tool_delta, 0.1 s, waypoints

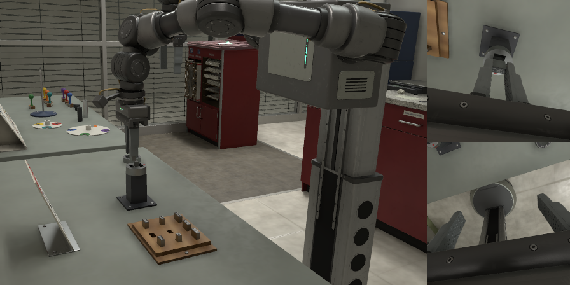R -121 133 1295, 0 100 0, -42 0 91, 110. L -195 321 1079, 1 100 0, -48 0 88, 19. Base. Camera 464, 1 26 96, 100 -4 0

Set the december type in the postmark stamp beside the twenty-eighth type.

R500499499 L500501510500500498492 B500500500
